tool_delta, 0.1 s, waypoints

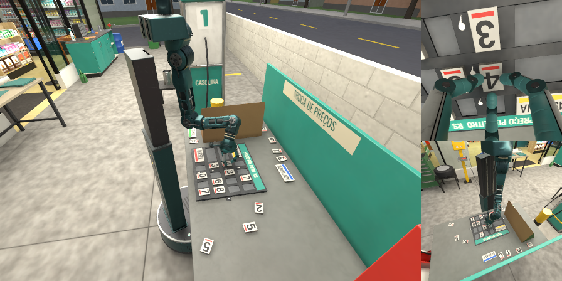R 79 784 839, 0 100 0, 48 0 88, 31, tips 0 -23 152, 21 12 153, -21 12 152. Base. Camera 819, -1 60 80, 100 2 0

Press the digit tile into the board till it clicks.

R502500501500500500496t500502500i497499500m501499500 B500500500
